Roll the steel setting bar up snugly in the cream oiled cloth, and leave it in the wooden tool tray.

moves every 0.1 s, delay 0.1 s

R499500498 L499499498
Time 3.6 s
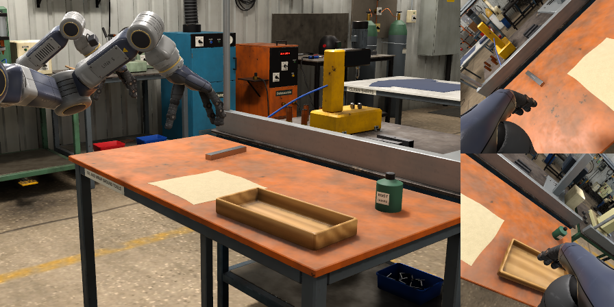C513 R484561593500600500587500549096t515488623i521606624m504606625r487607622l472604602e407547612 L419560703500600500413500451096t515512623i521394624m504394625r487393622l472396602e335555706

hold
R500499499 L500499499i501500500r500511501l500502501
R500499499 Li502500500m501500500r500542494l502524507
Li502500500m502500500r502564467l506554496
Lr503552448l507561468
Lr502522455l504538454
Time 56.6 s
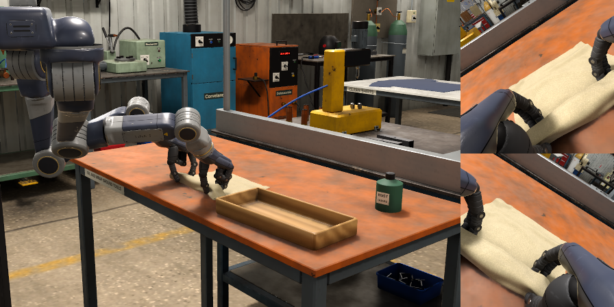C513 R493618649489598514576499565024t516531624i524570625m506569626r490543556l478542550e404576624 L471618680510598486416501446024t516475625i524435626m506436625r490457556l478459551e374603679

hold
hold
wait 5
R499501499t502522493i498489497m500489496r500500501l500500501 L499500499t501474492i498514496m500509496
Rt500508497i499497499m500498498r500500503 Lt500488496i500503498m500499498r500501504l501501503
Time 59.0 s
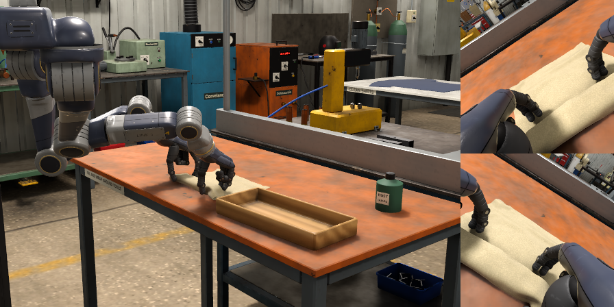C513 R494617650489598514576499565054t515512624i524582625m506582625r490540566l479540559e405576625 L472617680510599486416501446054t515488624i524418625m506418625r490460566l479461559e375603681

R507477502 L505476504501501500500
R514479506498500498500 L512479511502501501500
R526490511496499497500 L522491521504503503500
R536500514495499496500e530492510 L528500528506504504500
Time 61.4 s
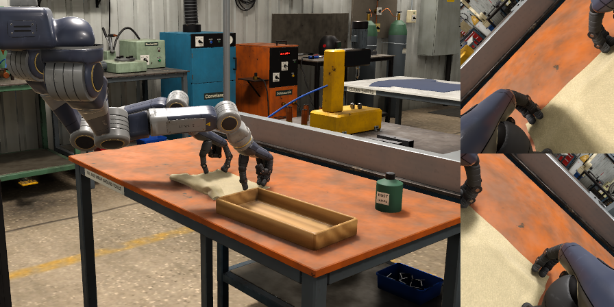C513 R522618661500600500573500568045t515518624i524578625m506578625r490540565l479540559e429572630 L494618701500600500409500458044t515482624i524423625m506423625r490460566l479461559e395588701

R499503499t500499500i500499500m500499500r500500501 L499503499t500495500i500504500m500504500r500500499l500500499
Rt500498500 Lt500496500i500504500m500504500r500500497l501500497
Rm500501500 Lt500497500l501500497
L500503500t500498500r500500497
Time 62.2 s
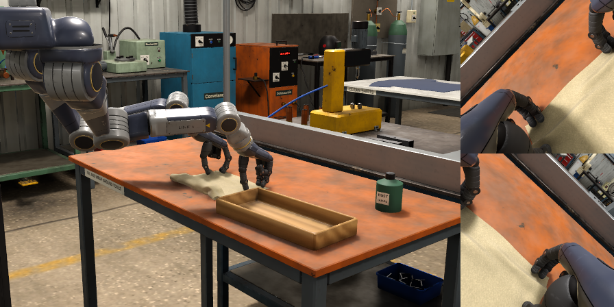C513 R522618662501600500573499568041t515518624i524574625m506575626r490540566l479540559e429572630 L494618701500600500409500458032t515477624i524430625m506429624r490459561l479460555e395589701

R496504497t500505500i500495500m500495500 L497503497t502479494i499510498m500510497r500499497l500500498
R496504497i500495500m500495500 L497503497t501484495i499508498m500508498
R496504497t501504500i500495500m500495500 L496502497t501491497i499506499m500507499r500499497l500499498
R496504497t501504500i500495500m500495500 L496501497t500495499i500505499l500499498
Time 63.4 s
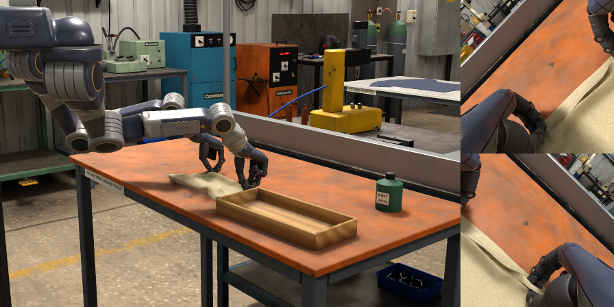C513 R519618660501600501574499568005t514534624i524554625m506555625r490540566l479540559e425573629 L491619699501600500409501458000t516453620i523445624m506447622r490457556l478458551e392590700

R496504498i500495500 L497503497t501490496m500505498
R496504497t501503501i500496500m500496501 L497503496i499509497m500505499
Rt501503500i500496499m500496500 L497503497t502490496
Rt501504500m500495500
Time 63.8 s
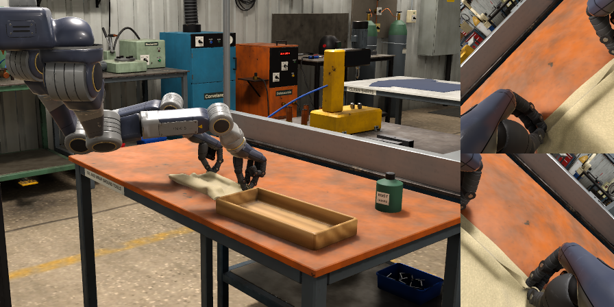C513 R518618659501600501574499568000t514537624i524550626m506551625r490540566l479540559e424574629 L490619698501600500409501458000t516453620i523446624m506448622r490457556l478458551e392591700

Rt501503500m500499500 Lt502489496i498509497m500505498
Rt501510497i498495498m499496497r500500499
Rt502519493i497491496m499492495r500500497l500500497 Lt501488495
Rt503524490i496488495m499488494 Li498510496m499504498
Rm499488494r500500497
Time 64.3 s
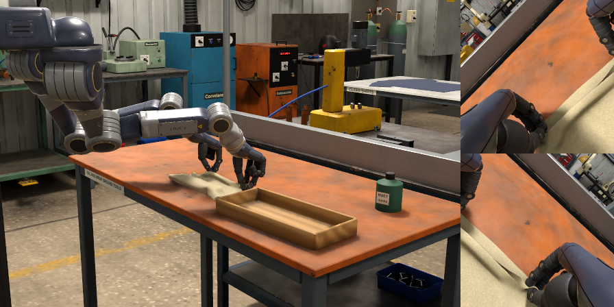C513 R517618659501600501573499568000t514538624i524549625m506551625r490540565l479540559e424574629 L490618698501600500409501458000t516452621i523446625m506451622r490457556l478458551e392591700

Rr500500497l501501498
Rt503525490l501501498 Lt501488495
Rm497488494r500500497l500501498
Rr500500497l500500498
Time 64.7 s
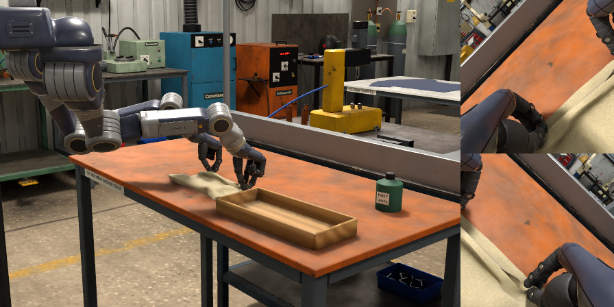C513 R517618659501600501574499568000t515538625i526547625m508550625r491540561l479541555e424574629 L490618698501600500409501458000t516452621i523446625m505451622r490457556l478458551e392591700

Rl500500498 Li498511496m500504498
Rr500501497l500500498 Lt501488494
Rl500501498
hold
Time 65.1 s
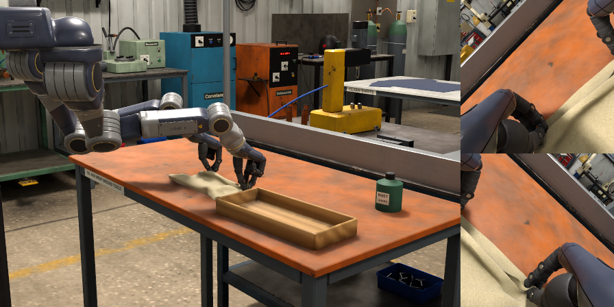C513 R517618659501600501574499568000t515538625i526547625m508550625r491541558l479541552e424574629 L490618698501600500409501458000t516452621i524447625m505452622r490457556l478458551e392591700

Rr499501499l500501499
L499503498
Rr499501499 L499497498t500497498i498504498m500497501r500500501l501501501
Rr500502499 L499490498t499515502i500489500m501484503r500500504l501503503
L500484498t499529504i501483501m501478503r500501506l501502507
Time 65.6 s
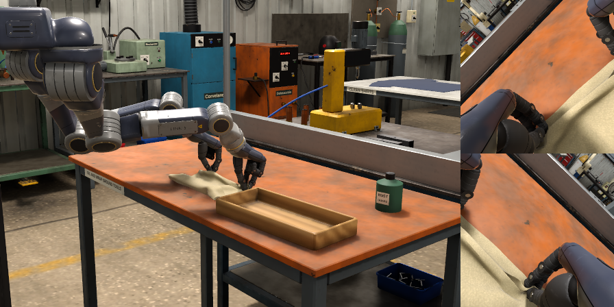C513 R517618659501600501574499568000t515538625i526547625m508550625r490542556l478542551e424574629 L490617698500600500409500458000t516452621i524445625m505450622r490457557l478459552e392591700

L500484499t499528504i501484501r500501504l500501504
L501490500t499519501i500486500m501485501r500501503l500500503
Lr499500502l500500502
Lt500503500
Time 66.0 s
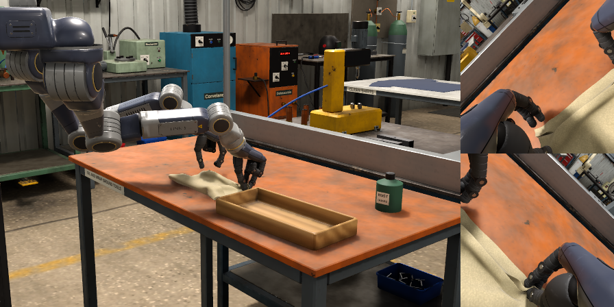C513 R517618659501600501574499568000t515538625i526547625m508550625r490543556l478542551e424574629 L490612698500600500409500458039t515481624i524427626m506427625r490459562l478461557e394589701

L500499500r500500502l500500502
L501499500
hold
Lr500501501
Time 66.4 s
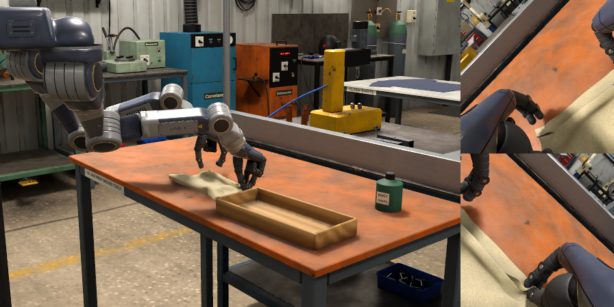C513 R517618659501600501574499568000t515538625i526547625m508550625r490543556l478542551e424574629 L491612698500600500409500458044t515483625i524424625m507424625r490459565l478461559e394589701

L500499500
Lr500501501
hold
L500500499
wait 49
L500501497500502500500t500494500i500505500m500505500
L500502495500503499500
L500503495499504499500i500505500m500505500
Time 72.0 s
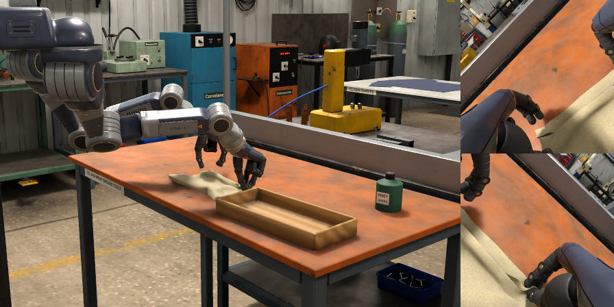C513 R517618659501600501574499568000t515538625i526547625m508550625r490543556l478542551e424574629 L491612698500600500409500459042t515482625i524425625m507425625r490460566l478461560e394589701

L500503496499504499500t500497500i499501500m500501500
L500506497t501490498i499504499m500505499r500500498l501500499
L500509498t500497499i500502500m500502500r499500500l501500500
L500510499t500491498i500505499m500505499r500500498l500500498
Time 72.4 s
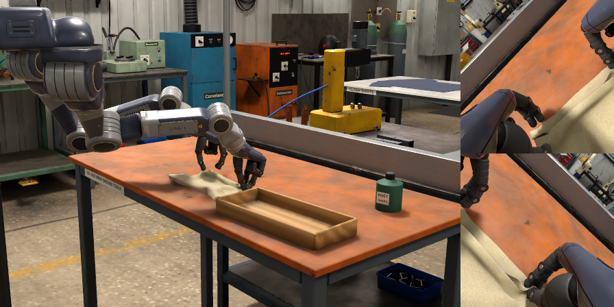C513 R517618659501600501574499568000t515538625i526547625m508550625r490543556l478542551e424574629 L491614696502600499407501464030t515475624i523430625m507430625r490460566l478461559e393590700

L500510499t499505501i500499501m500499501r500500501l500500501
L500508499
L500506499
Lm500499500e500498503
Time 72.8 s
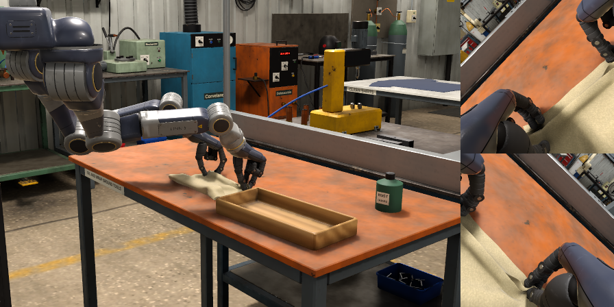C513 R517618659501600501574499568000t515538625i526547625m508550625r490543556l478542551e424574629 L491618696502600499407501464026t515473624i523431625m507432625r490460565l479461559e391591699

L499504499500500501500m500499500
Lt500503501
Lt500504501
Li501499500
hold
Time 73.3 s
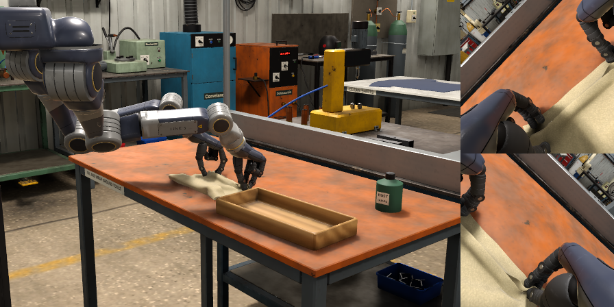C513 R517618659501600501574499568000t515538625i526547625m508550625r490543556l478542551e424574629 L491618696502600499407502464028t515474624i523431626m507431625r490460566l479461560e391591700

Lt500505501
L499504499
Lt500506501
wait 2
Lt500507501
Li499500500m499499500
Lt500498501i499505500m500505500
Lt500496500
L499504499i500505500
